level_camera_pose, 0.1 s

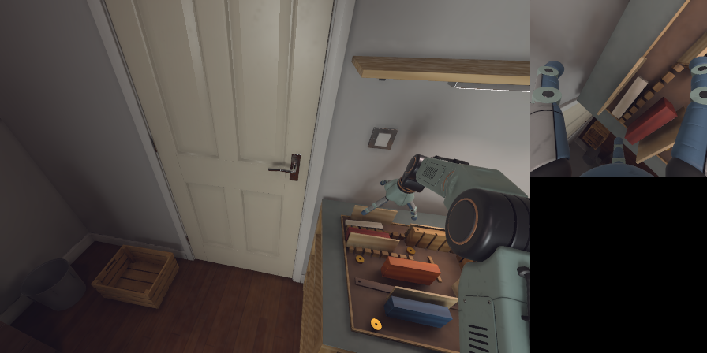R 467 579 593, 6 92 40, -13 40 -91, 142, tips 0 -88 144, 88 51 136, -88 51 136. Base. Camera 1573, 0 60 80, 100 0 0
R617645398506592540487540409142t500500500i500500500m500500500 B500500500

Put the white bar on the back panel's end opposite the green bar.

Rt500499500 B500520500
